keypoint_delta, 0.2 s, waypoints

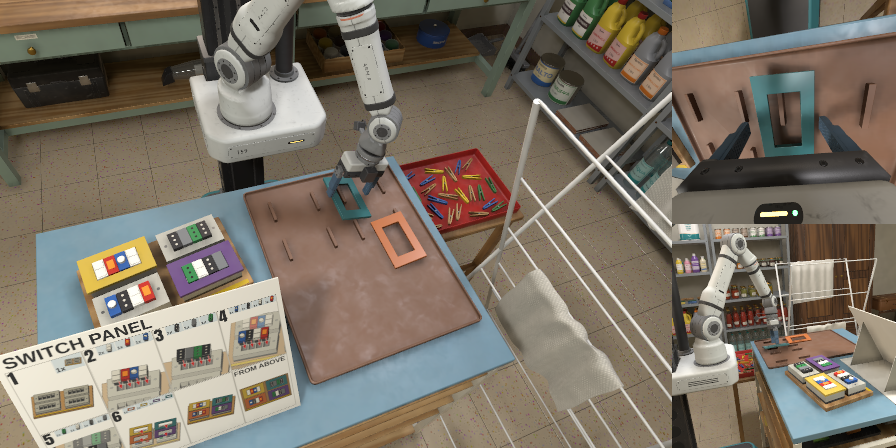R 125 884 740, -24 96 -10, 90 26 35, 99. Base. Camera 1779, 8 81 58, 99 -10 0

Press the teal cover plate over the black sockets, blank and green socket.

R500511500500501500500500500 B500500500
